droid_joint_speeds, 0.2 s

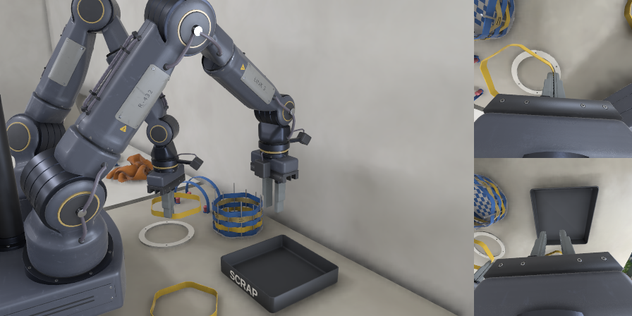R joints -11 37 -7 92 -20 54 10, 506 -181 171, 0 0 -100, 12 -99 0, 27. L joints -44 42 -20 123 -11 26 -15, 338 54 98, 0 0 -100, -80 -60 0, 0. Torso joints 561. Base. Camera -23 -924 576, 48 82 -31, 86 -51 -1

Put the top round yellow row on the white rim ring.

[0.00, 0.00, 0.00, 0.00, 0.00, 0.00, 0.00, 0.75, 0.05, 0.51, -0.01, 0.34, -0.02, -0.84, 0.12, 1.00, 0.000, 0.000, 0.000, 0.00]
